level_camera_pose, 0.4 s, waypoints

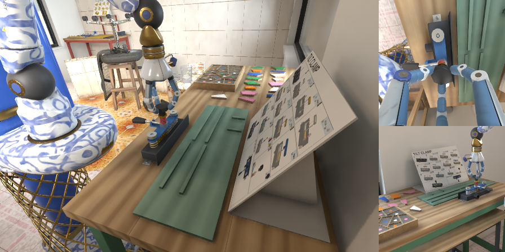R -103 263 561, 0 100 0, 52 0 -85, 36, tips 0 -26 146, 22 14 146, -23 13 146. Base. Camera 1246, -3 52 85, 100 6 0
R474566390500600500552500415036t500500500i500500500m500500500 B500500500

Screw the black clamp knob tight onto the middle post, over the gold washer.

R474566390500600500533500406021t500519491i477486487m523485487
